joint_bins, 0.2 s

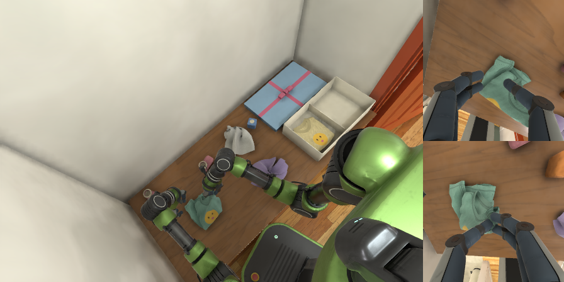R joints -7 1 111 43 -90 121, 484 -82 126, 4 13 -99, -27 -95 -13, 0, tips 0 -9 145, 12 3 147, -12 3 146. L joints -13 21 88 36 -95 122, 572 48 129, -8 3 -100, 18 -98 -5, 34, tips 0 26 145, 12 -25 147, -12 -25 146. Torso joints 635. Base. Camera 185 80 1257, 35 -29 -89, -83 -54 -15

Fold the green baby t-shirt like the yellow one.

128 127 134 132 124 129 0 128 128 128 128 128 128 128 128 128 128 133 128 121 127 152 69 128 128 128 128 128 128 128 128 128 128 128 128 128
